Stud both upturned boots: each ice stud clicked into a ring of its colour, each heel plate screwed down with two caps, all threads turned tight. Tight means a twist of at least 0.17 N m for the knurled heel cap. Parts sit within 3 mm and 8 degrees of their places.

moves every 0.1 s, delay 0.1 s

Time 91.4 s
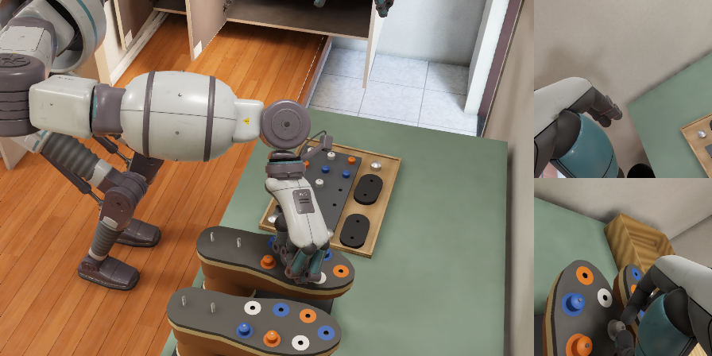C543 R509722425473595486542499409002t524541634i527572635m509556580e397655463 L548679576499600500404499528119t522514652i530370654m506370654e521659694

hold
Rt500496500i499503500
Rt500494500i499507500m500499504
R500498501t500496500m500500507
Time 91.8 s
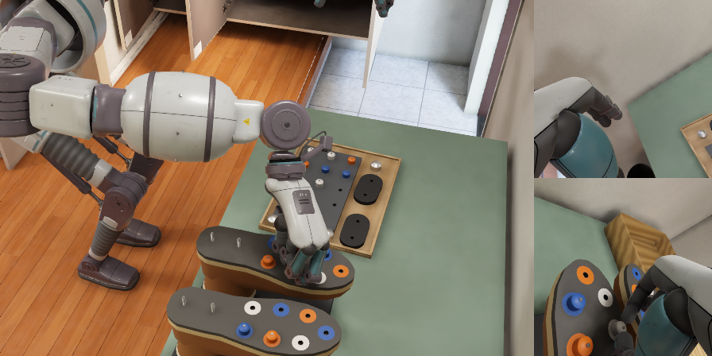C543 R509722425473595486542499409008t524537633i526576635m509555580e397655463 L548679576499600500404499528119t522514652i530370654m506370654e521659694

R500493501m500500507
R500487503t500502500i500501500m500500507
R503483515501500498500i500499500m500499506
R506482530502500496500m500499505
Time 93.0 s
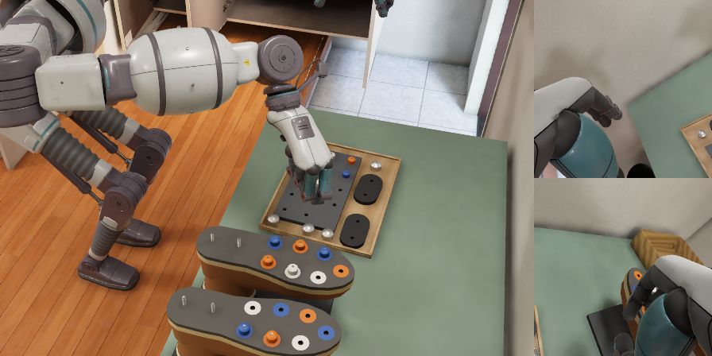C543 R519717471496600497542499409009t524537633i526579635m509554592e399651465 L548678576499600500404499528119t522514652i530370654m506370654e521659694

R510529548502500498500
R510533546
R509536544e530502508
R509536543501500499500e532505509
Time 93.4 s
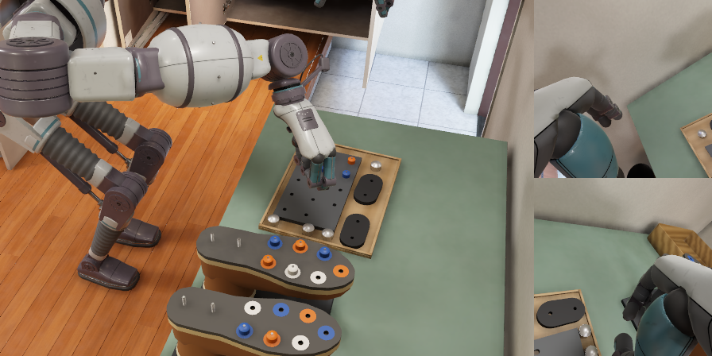C543 R524730491498600498542499409009t524537633i526579635m509554592e411650469 L548679576499600500404499528119t522514652i530370654m506370654e521659694

R509536543
R510535543502500499500
R509533541
R508530537501499499500
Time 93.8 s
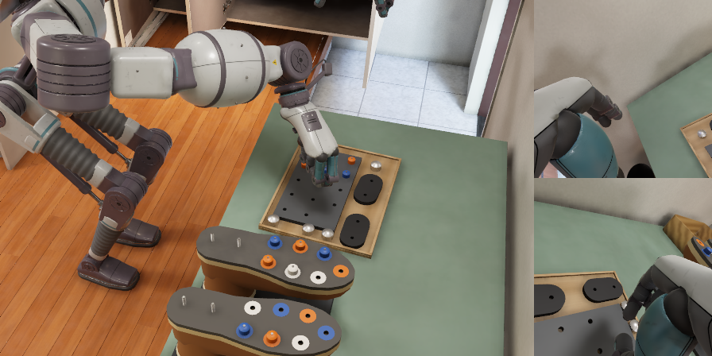C543 R528745509499600500541500409009t524537633i526579635m509554592e426652474 L548679576499600500404499528119t522514652i530370654m506370654e521659694

R505522527
R503513516
R501505507
hold
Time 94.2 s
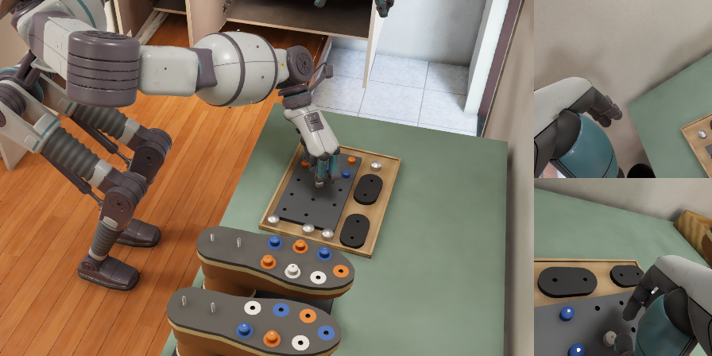C543 R530752517500600500542500409009t524537633i526579635m509554592e434653477 L548679576499600500404499528119t522514652i530370654m506370654e521659694

R500500500
hold
R500501500
R500506500
R500512499e502508498
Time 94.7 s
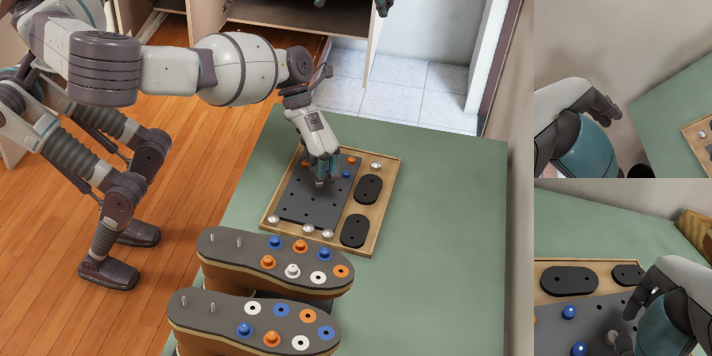C543 R530753518500600500542500409009t524537633i526579635m509554592e434653477 L548679576499600500404499528119t522514652i530370654m506370654e521659694

R501516499e504512498
R501517499i500498500e505508500
R501515500t500503500i501495500e504506500
R500510501t500504500
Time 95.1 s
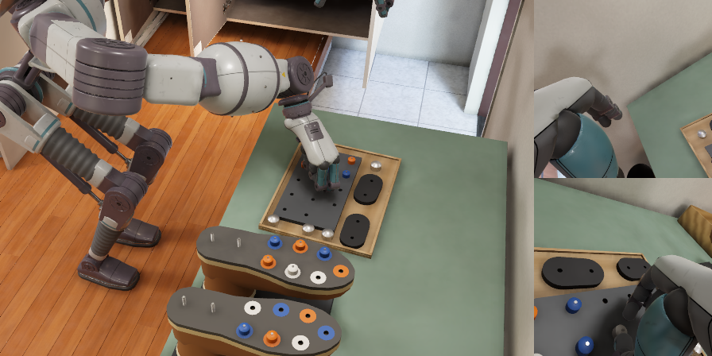C543 R530759517500600500542500409008t524538634i526577635m509554592e436657477 L548679576499600500404499528119t522514652i530370654m506370654e521659694

R499506500t500504500i501495500
R500502500t500500499i500498500
Rt500501499i500498499
Rt501504497i501495497m500500496
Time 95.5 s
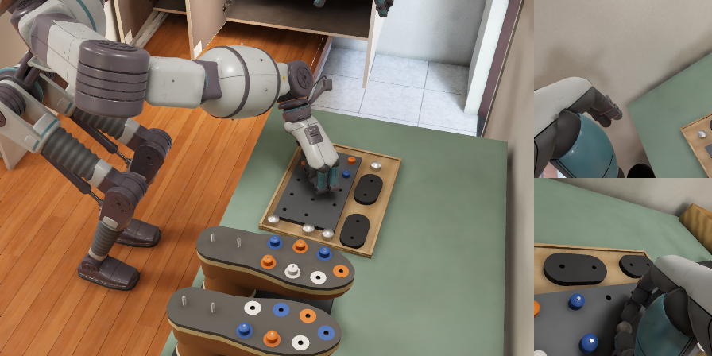C543 R530761517500600500542500409004t524539633i527574635m509554592e436657477 L548679576499600500404499528119t522514652i530370654m506370654e521659694

Rt501507497i501493497
Rm500500496
Rt501508497i501493497m500500496
Rm500500496
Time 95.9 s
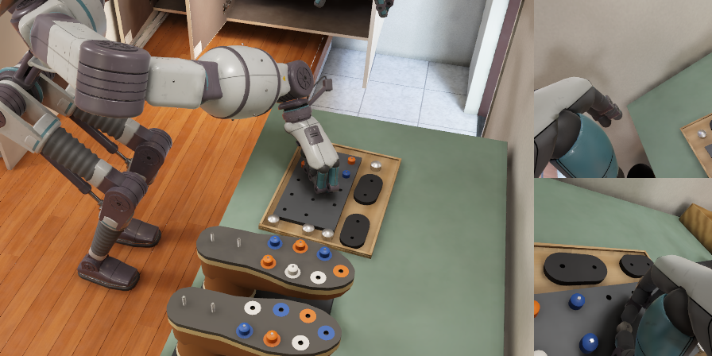C543 R530761517500600500542500409003t524541632i527573635m509554587e436658477 L548679576499600500404499528119t522514652i530370654m506370654e521659694

Rm500500496
Rm500500496
hold
Rm500500496
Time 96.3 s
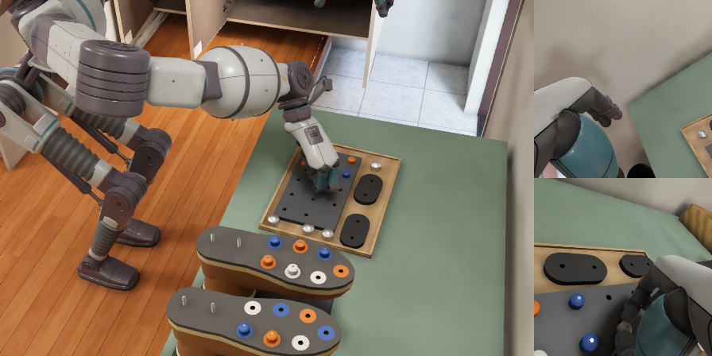C543 R530761517500600500542500409003t524541632i527573635m509554582e436658477 L548679576499600500404499528119t522514652i530370654m506370654e521659694

hold
R500500500
R500496500m500501498
R500490500
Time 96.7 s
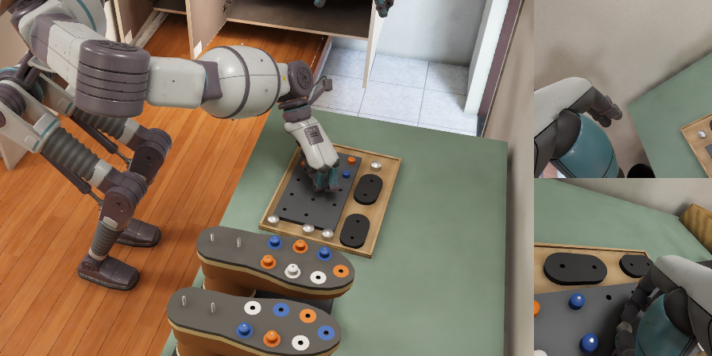C543 R530760517500600500542500409003t524541632i527573635m509555579e436657477 L548679576499600500404499528119t522514652i530370654m506370654e521659694

R499480498
R498471494
R494466482
R490465469
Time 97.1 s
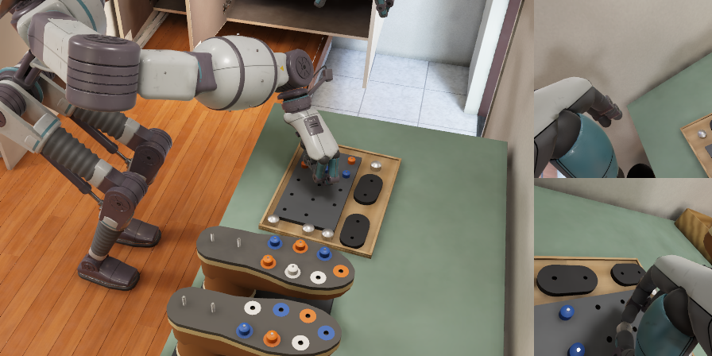C543 R529750514500600500542500409003t524541632i527573635m509555578e430653475 L548679576499600500404499528119t522514652i530370654m506370654e521659694

R487465461
R487465459e459498483
R487465460e460501484
R487465460
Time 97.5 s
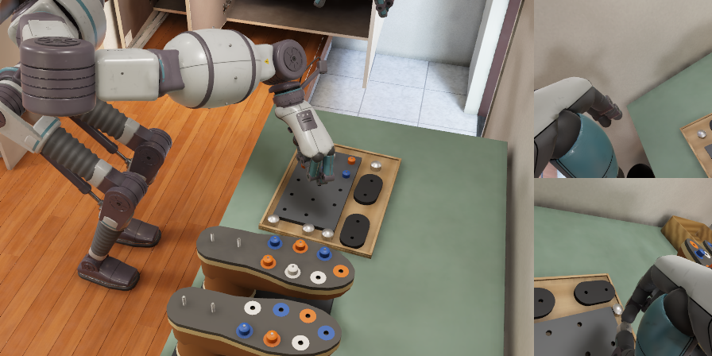C543 R523735497500600500542500409003t524541632i527573635m509555578e413651469 L548679576499600500404499528119t522514652i530370654m506370654e521659694

R487465460
R487466460
R487468458
R486471456
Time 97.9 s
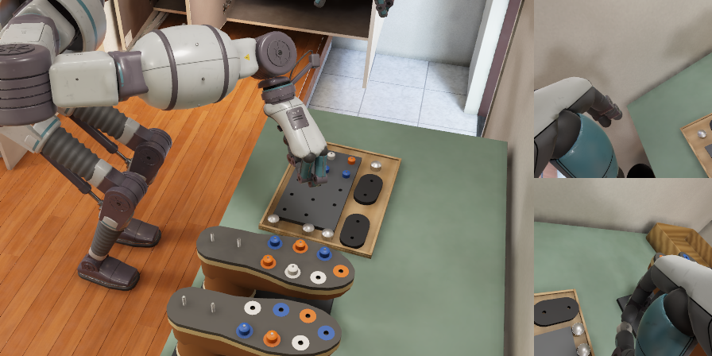C543 R518720480500600500542500409003t524541632i527573635m509555578e398652465 L548679576499600500404499528119t522514652i530370654m506370654e521659694

R485476453e470513491
R485482452
R484491449
R484496448
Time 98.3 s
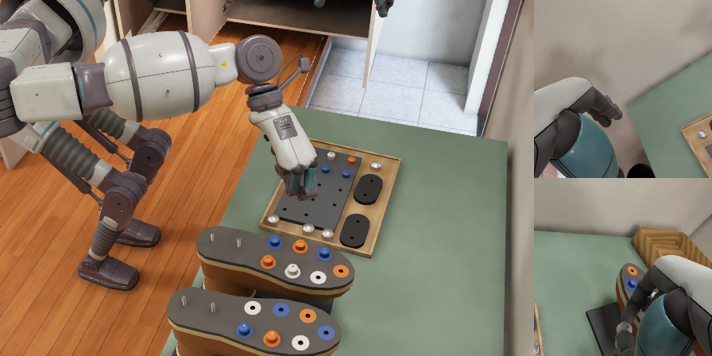C543 R511712460500600501542501409003t524541632i527573635m509555578e385658461 L548679576499600500404499528119t522514652i530370654m506370654e521659694

R483500448
R483501448
R484502448
R483503448
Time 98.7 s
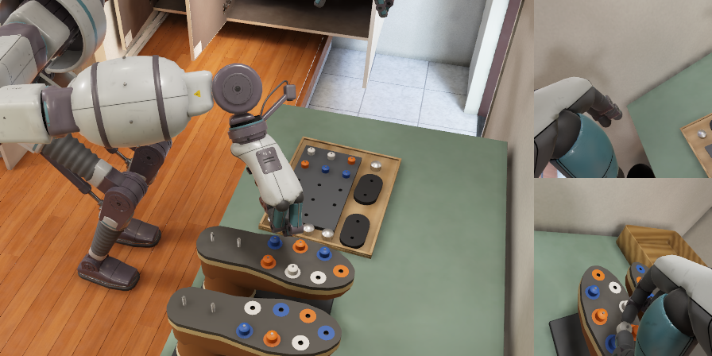C543 R503712438499600501542501409003t524541632i527573635m509555578e376664459 L548679576499600500404499528119t522514652i530370654m506370654e521659694

R483503448e484517497
R484502449e488517497
R485503452e490513498
R487502458
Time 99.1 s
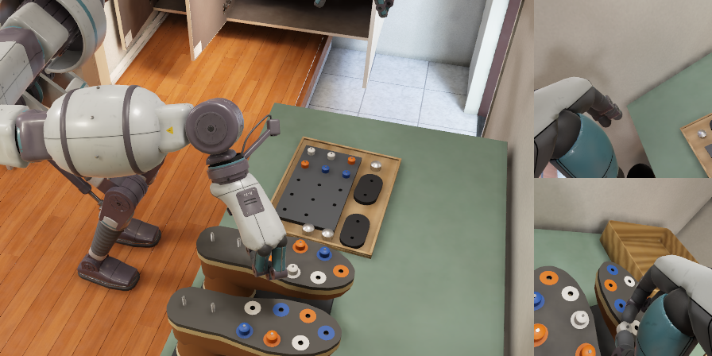C543 R496713417499600501542501409003t524541632i527573635m509555578e371670458 L548678576499600500404499528119t522514652i530370654m506370654e521659694

R490502470
R494500482
R498500492
hold
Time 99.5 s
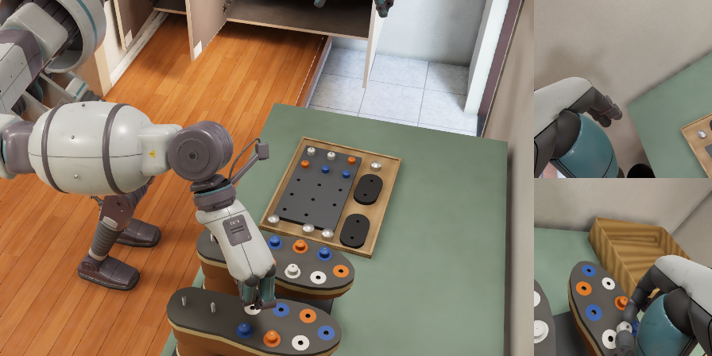C543 R493714407500600501542501409003t524541632i527573635m509555578e370671458 L548679576499600500404499528119t522514652i530370654m506370654e521659694

R500500500
hold
hold
R500504500
R500508500
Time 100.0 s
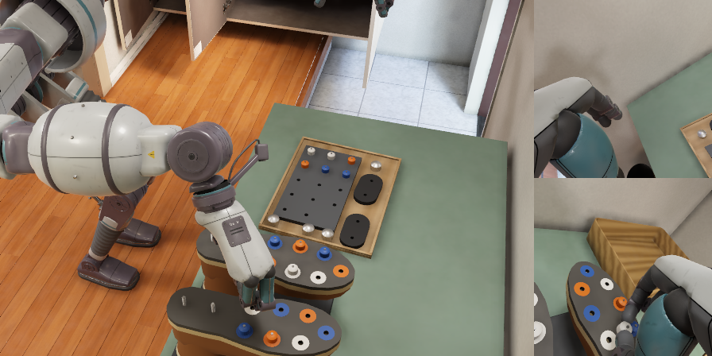C543 R493715407500600500542500409003t524541632i527573635m509555578e369672458 L548679576499600500404499528119t522514652i530370654m506370654e521659694

R500514500
R501518500
R501517500
R500512500
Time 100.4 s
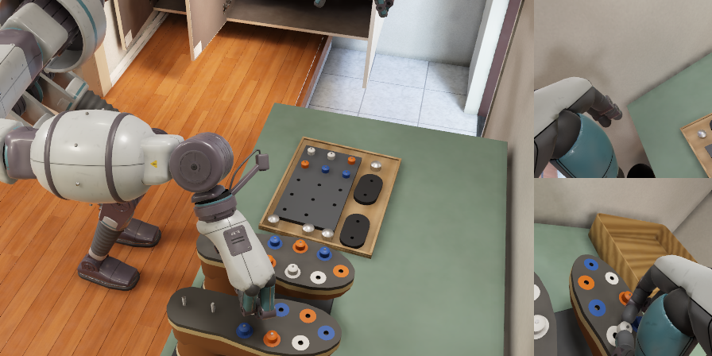C543 R493721407499600500542500409003t524541632i527573635m509555578e369673458 L548679576499600500404499528119t522514652i530370654m506370654e521659694

R500508501
R500506501500500499500
R500504500
Rt501507498i502492496
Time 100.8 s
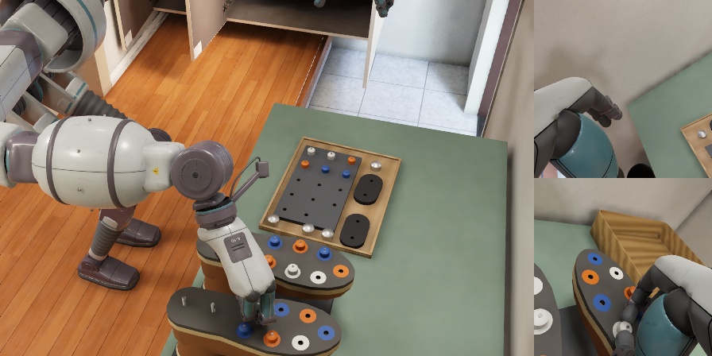C543 R493724407500600500542500409003t524541632i527573635m509555578e369674458 L548679576499600500404499528119t522514652i530370654m506370654e521659694

hold
hold
R500500500t500504499i500496498
Rt500500499i499500500
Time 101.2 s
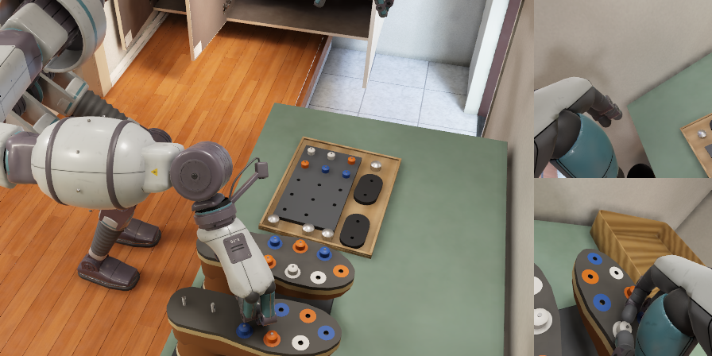C543 R493724407500600500542500409003t524541633i528573635m509555578e369674458 L548679576499600500404499528119t522514652i530370654m506370654e521659694

Rt500499500i499501500
R500500500i500501500
Rt500499500i500501500
Rt500499500i500501500
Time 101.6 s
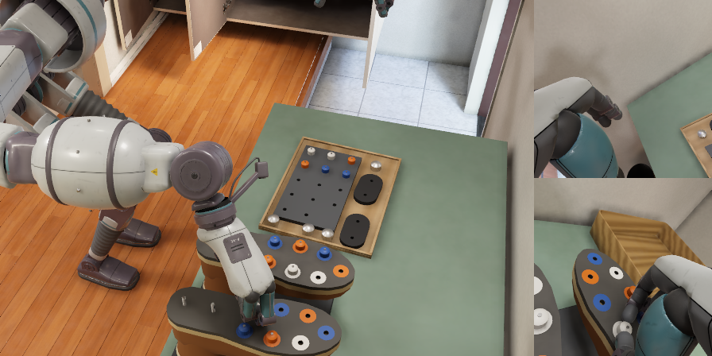C543 R493724407500600500542500409006t524539633i527575635m509555578e369674458 L548679576499600500404499528119t522514652i530370654m506370654e521659694

Rt500495500i499505500
R500499501t501494500
R500493501t500497500m500499502
R500486502t500502500i500501500m500499507
R502480512m500498509
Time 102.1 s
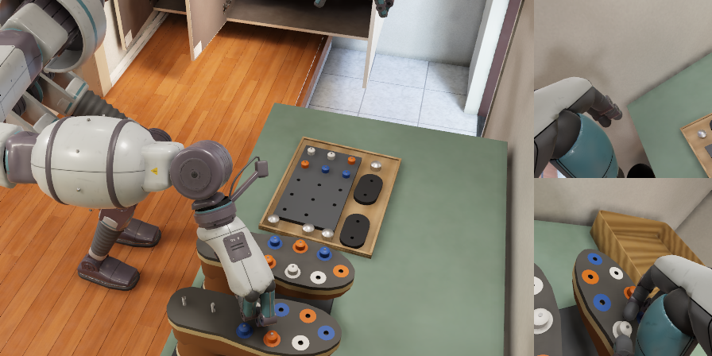C543 R493722408500600500542500409012t524534633i526579635m509555579e369673458 L548679576499600500404499528119t522514652i530370654m506370654e521659694

R505478524m500499509
R509483539m499500507
R511493550m499501505
R512499555
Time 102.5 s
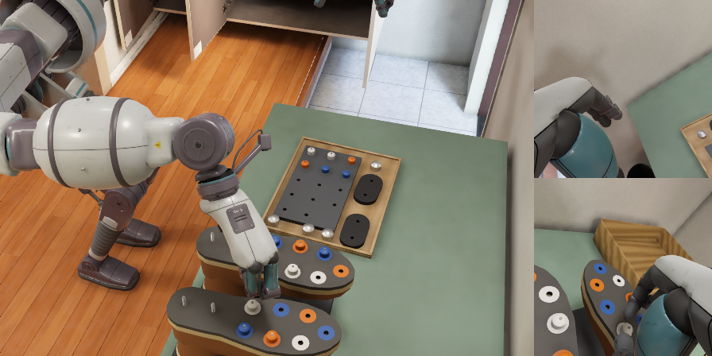C543 R496714420501600500542499409009t524537633i526579635m509553590e370670458 L548679576499600500404499528119t522514652i530370654m506370654e521659694

R513499555m500501502e512492501
R513499555
R512499555
R512499556
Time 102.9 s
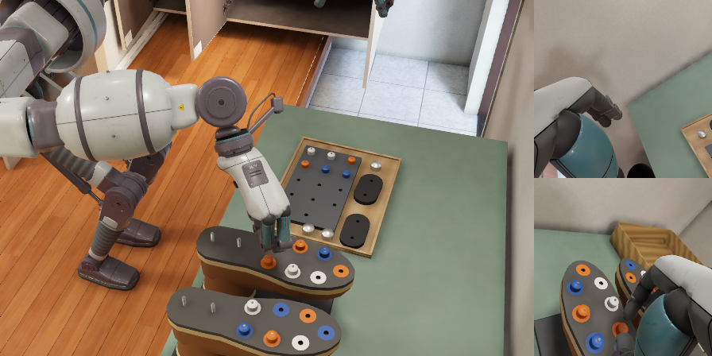C543 R502714443501600499542499409009t524538633i526579635m508555593e375666459 L548679576499600500404499528119t522514652i530370654m506370654e521659694

R512500556
R512504555501500501500
R513509554e527483506
R512515553e528486506
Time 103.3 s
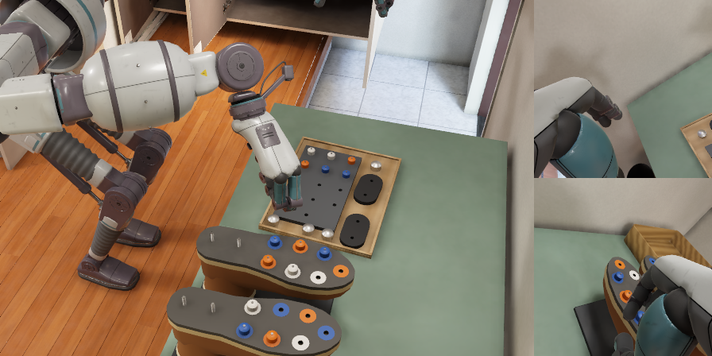C543 R507715466500600499542499409009t524538633i526579635m508555593e384658461 L548679576499600500404499528119t522514652i530370654m506370654e521659694

R512519551e530487507
R511524549e532489508
R511527548
R511529548
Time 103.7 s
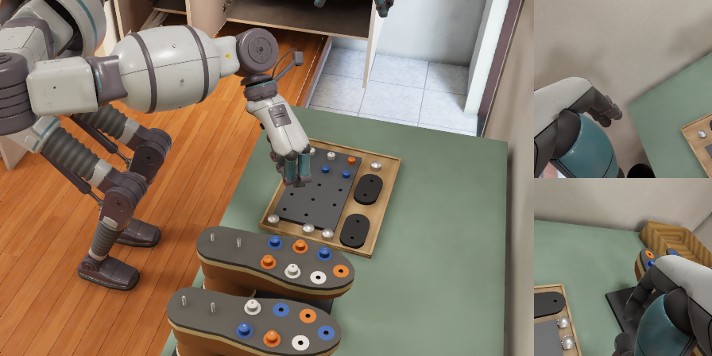C543 R512724488500600499542499409009t524538633i526579635m508555593e398653464 L548679576499600500404499528119t522514652i530370654m506370654e521659694

R511529547
R510530547
R510529547e542498515
R510529547
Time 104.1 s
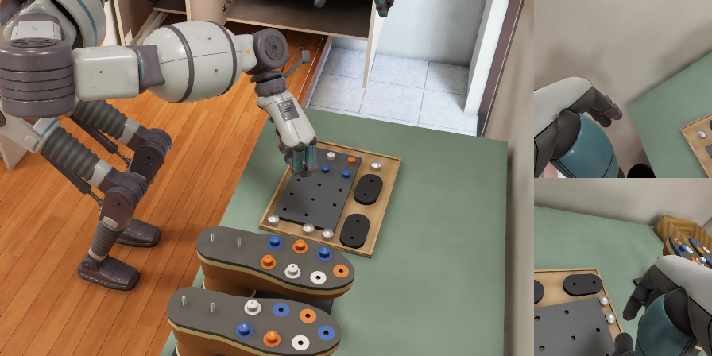C543 R516736508500600499542500409009t524538633i526579635m508555593e416650470 L548679576499600500404499528119t522514652i530370654m506370654e521659694

R510529546
R510526543
R509524539
R506518528e528506514
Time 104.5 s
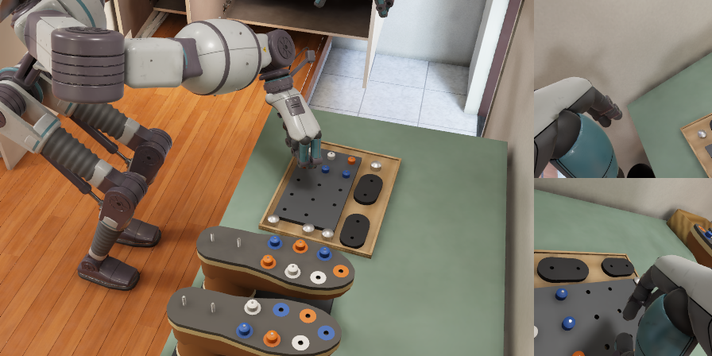C543 R521748527500600499542500409009t524538633i526579635m508555593e434650479 L548679576499600500404499528119t522514652i530370654m506370654e521659694

R504511517
R502504507
R500501503
hold
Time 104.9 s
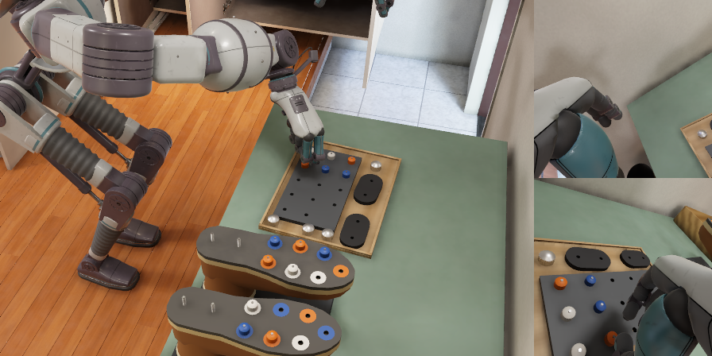C543 R523752533500600500542500409009t524538633i526579635m508555593e439651481 L548679576499600500404499528119t522514652i530370654m506370654e521659694

hold
R500506500
R500512500
R500516499
